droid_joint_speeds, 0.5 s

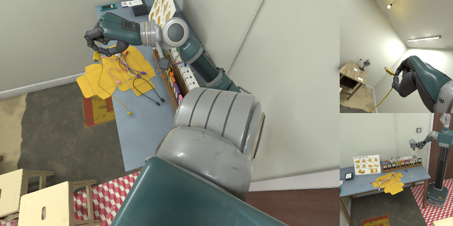R joints -21 38 44 131 104 -46 -44, 427 -285 1267, 73 38 -57, 44 38 81, 0, tips 18 39 107, 19 51 108, 7 45 62, -10 43 56, -22 42 51. Torso joints 862. Base. Head -63 62. Camera 82 -63 1564, 21 -42 -88, -89 -46 0

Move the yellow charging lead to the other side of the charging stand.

[-0.41, -0.35, 0.37, -0.26, 0.32, -0.50, -0.46, 1.00, 0.002, 0.010, -0.008, 0.002, -0.010, -0.008, 0.000, 0.000, 0.000, 0.000, 0.000, 0.000, 0.000, 0.000, 0.000, 0.000, 0.000, 0.000, 0.000, 0.00, 0.00]
